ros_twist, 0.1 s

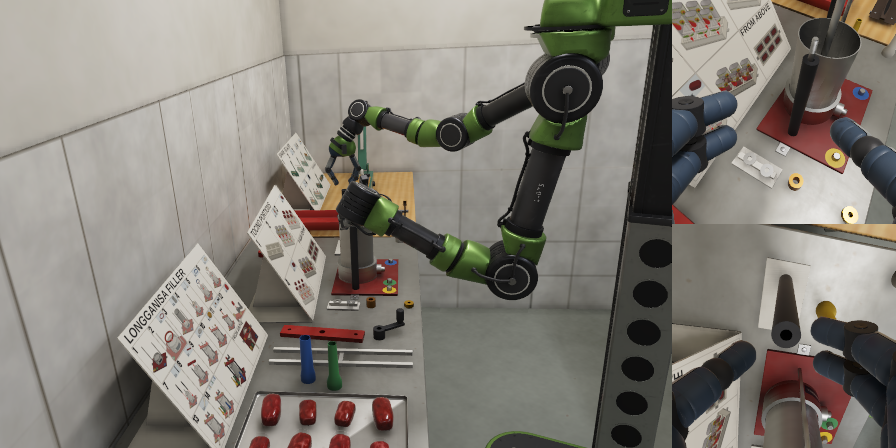R 793 -307 1041, 1 0 -100, -82 -57 -1, 34, tips 0 -26 145, 12 25 147, -12 25 146. L 541 123 1081, 61 -61 -51, -71 -70 0, 57, tips 0 38 146, 12 -36 147, -12 -37 146. Base. Camera -4 1304 1567, 43 -83 -36, -90 -44 -5

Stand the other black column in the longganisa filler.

right_twist: {linear: {x: -0.001, y: 0.002, z: -0.081}, angular: {x: 0.00, y: 0.00, z: 0.00}}
right_gripper: {position: 0.034}
right_thumb: {thumb_x: 0.000, thumb_y: 0.000, thumb_z: 0.000}
right_index: {index_x: 0.000, index_y: 0.000, index_z: 0.000}
right_middle: {middle_x: 0.000, middle_y: 0.000, middle_z: 0.000}
left_twist: {linear: {x: 0.000, y: 0.000, z: 0.000}, angular: {x: 0.00, y: 0.00, z: 0.00}}
left_gripper: {position: 0.058}
left_thumb: {thumb_x: 0.000, thumb_y: 0.000, thumb_z: 0.000}
left_index: {index_x: 0.000, index_y: 0.000, index_z: 0.000}
left_middle: {middle_x: 0.000, middle_y: 0.000, middle_z: 0.000}
cmd_vel: {linear: {x: 0.000, y: 0.000}, angular: {z: 0.00}}
